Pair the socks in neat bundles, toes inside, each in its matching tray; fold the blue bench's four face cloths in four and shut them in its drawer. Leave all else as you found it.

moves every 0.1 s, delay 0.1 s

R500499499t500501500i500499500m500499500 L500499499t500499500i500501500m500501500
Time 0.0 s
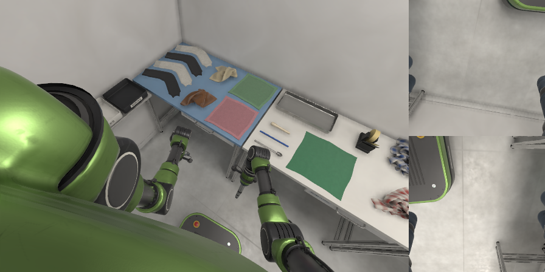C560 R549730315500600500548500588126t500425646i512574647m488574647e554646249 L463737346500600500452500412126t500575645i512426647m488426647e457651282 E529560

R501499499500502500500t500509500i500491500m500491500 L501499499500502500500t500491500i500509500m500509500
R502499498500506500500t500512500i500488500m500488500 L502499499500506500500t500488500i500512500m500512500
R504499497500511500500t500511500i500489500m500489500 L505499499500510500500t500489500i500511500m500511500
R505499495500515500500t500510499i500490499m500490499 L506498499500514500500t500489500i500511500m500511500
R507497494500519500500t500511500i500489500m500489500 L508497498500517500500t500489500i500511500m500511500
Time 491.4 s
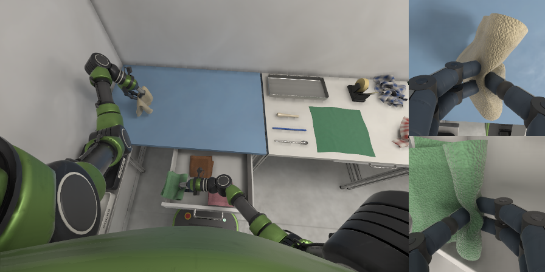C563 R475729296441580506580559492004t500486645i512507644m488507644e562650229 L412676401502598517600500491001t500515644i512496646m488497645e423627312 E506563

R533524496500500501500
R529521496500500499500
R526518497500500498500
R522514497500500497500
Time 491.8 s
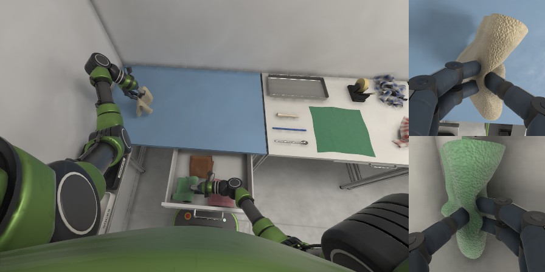C563 R486738294439579506579561493004t500486645i512507644m488507644e560650228 L412676401502598517600500491001t500515644i512496646m488497645e423627311 E506563

R519511497
R515508498500500497500
R512507498500500497500
R508504499
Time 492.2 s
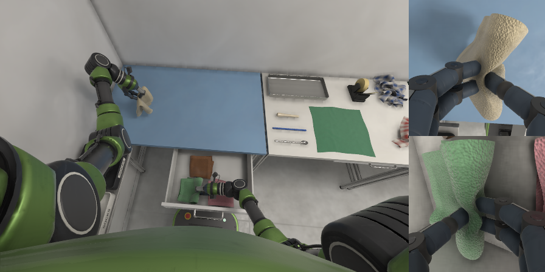C563 R493742294441581506580559492004t500486645i512507644m488507644e559650228 L412676401502598517600500491001t500515644i512496646m488497645e423627312 E506563

hold
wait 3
R500499499500500500500t500528484i500483491m500482491
Rt500513493i500496498m500496498
Rt500495499i500512501m500512501
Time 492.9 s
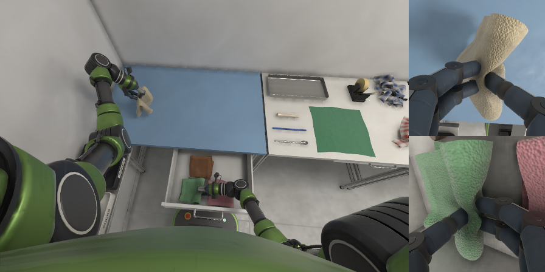C563 R495743294443582506581557492004t500486645i512507644m488507644e558649227 L412676401502598517600500491001t500515644i512496646m488497645e423627312 E506563

Rt500489500i500518502m500518502
Rt500487501i500518502m500518502
Rt500490501i500512501
Rt500496501i500504501m500504501
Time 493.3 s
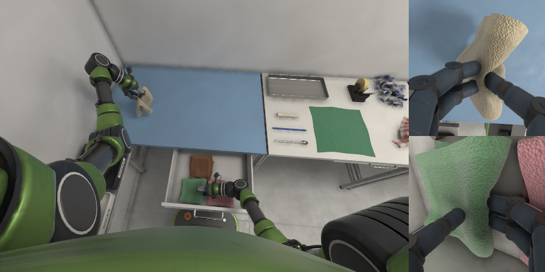C563 R494743293443582506582557492028t500477645i512522646m488521646e558649227 L412676401502598517600500491001t500515644i512496646m488497645e423627312 E506563

Rt500500501
Rt500501500i500499500m500499500
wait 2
Ri500499500
R501499499500500499500
R502496499
R504493499500500498500
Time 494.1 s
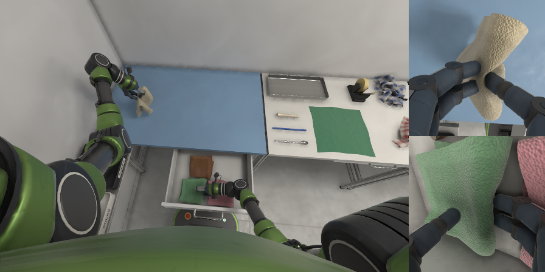C563 R494743294443582506582557492035t500474645i512525647m488525647e558649227 L412676401502598517600500491001t500515644i512496646m488497645e423627312 E506563

R504489499500500497500
R502484501499500493500
R497478503498500486500
R492471507498500480500
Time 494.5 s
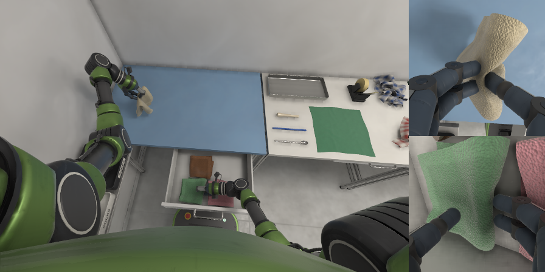C563 R495740294446584505584554492034t500474645i512525647m488525647e559649224 L412676401502598517600500491001t500515644i512496646m488497645e423627311 E506563

R487464512498500476500
R485462516498500475500 L500499499
R484462519498501475500
R484465521498501476500
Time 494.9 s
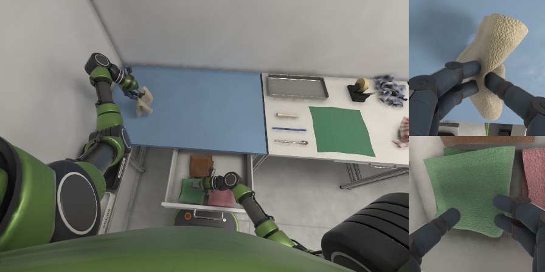C563 R493731297468595503594532492034t500474645i512525647m488525647e564648224 L412676401502598517600500491001t500515644i512496646m488497645e423627312 E506563

R484467524498501476500
R487473521499501480500
R493483514499501487500
hold
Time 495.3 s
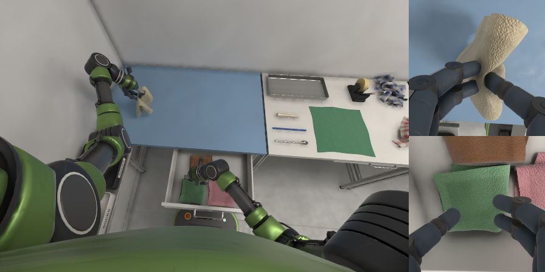C563 R488720304494600501599506491034t500474645i512525647m488525647e560650234 L412676401502598517600500491001t500515644i512496646m488497645e423627311 E506563

hold
R501499499
hold
hold
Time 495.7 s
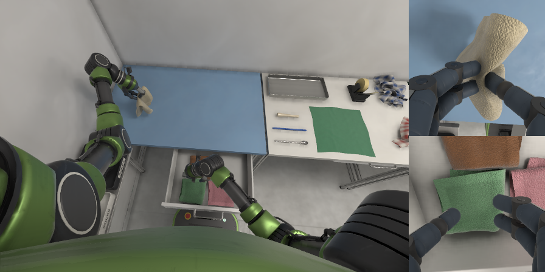C563 R487718306500600500600500490034t500474645i512525647m488525647e558650237 L412676401502598517600500491001t500515644i512496646m488497645e423627311 E506563

hold
hold
hold
hold
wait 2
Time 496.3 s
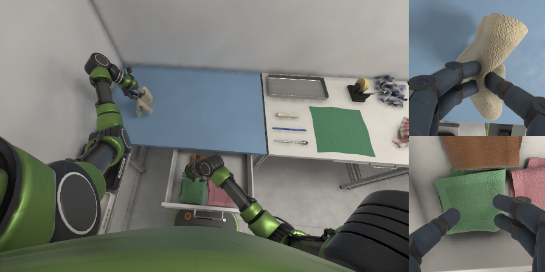C563 R487718306500600500600500490034t500474645i512525647m488525647e558650237 L412676401502598517600500491001t500515644i512496646m488497645e423627311 E506563

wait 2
R515508490t500498500i500502500m500502500
R531516482
R543524474
R545524473
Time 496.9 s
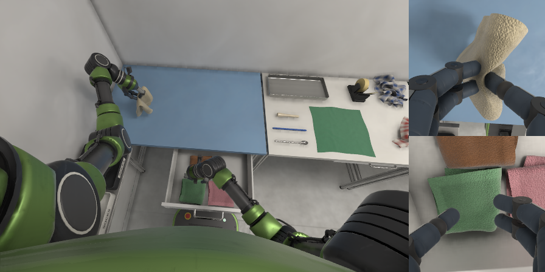C563 R491720303500600500600500490037t500472645i512526647m488527647e561650233 L412676401502598517600500491001t500515644i512496646m488497645e423627311 E506563

R533518480
R518509489
hold
hold
